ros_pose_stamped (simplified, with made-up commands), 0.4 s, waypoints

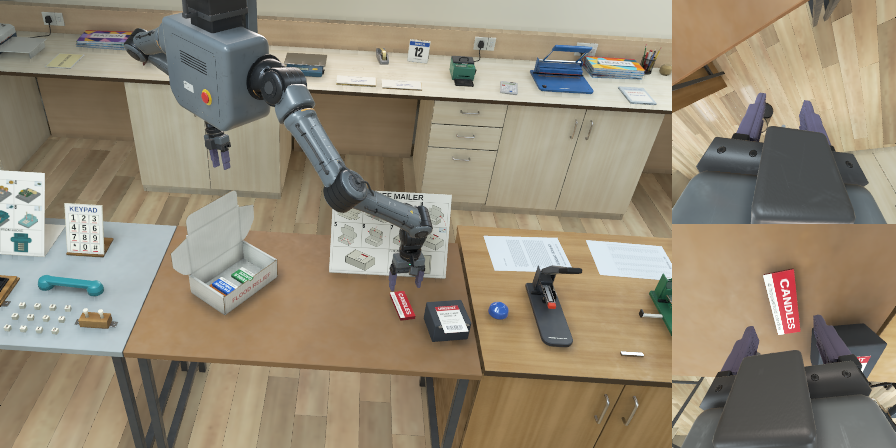R 261 -593 103, 0 0 -100, 86 -52 0, 80. L 158 276 202, -4 -22 -97, -15 97 -21, 50. Base. Camera -983 -1461 1442, 58 56 -59, 72 -70 4
right_pose: {position: {x: 0.2607, y: -0.5927, z: 0.1030}, orientation: {x: -0.871, y: -0.492, z: 0.000, w: 0.002}}
right_gripper: {position: 0.0800}
left_pose: {position: {x: 0.1584, y: 0.2763, z: 0.2021}, orientation: {x: 0.072, y: -0.991, z: 0.110, w: 0.026}}
left_gripper: {position: 0.0500}
base: {forward: 0.0000, left: 0.0000, turn_left: 0.000}

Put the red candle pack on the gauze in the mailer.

right_pose: {position: {x: 0.2609, y: -0.5931, z: 0.0129}, orientation: {x: -0.871, y: -0.492, z: 0.000, w: 0.002}}
left_pose: {position: {x: 0.1583, y: 0.2764, z: 0.2021}, orientation: {x: 0.072, y: -0.991, z: 0.109, w: 0.026}}
base: {forward: -0.0001, left: 0.0000, turn_left: 0.000}
